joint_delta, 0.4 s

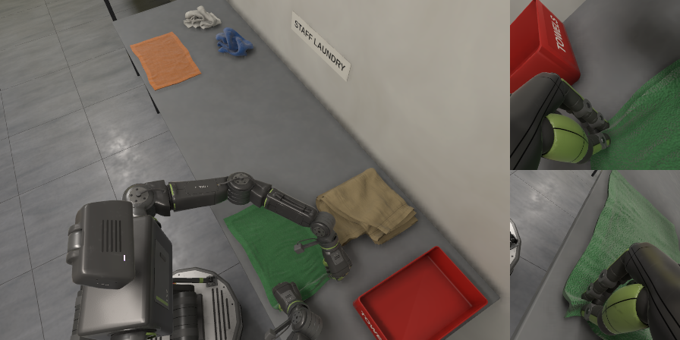R joints 72 39 -78 95 108 -69 -59, 432 -81 19, 0 2 -100, -30 95 2, 0, tips 14 36 125, 21 51 126, 5 50 125, -12 47 122, -27 49 109. L joints 77 10 -77 51 94 -57 -37, 619 -18 19, 2 -2 -100, -36 93 -3, 0, tips 16 -36 125, 22 -51 126, 8 -50 127, -13 -47 121, -28 -49 109. Torso joints 328. Base. Camera 360 -273 1166, 4 53 -85, 99 -15 -4

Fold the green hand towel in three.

R525491502515496481541500t505535483i498481491m500493496r500500500l500500500 L507530514543504491515500t503464482i496522490m496512493r500500500l500500500 B500500500
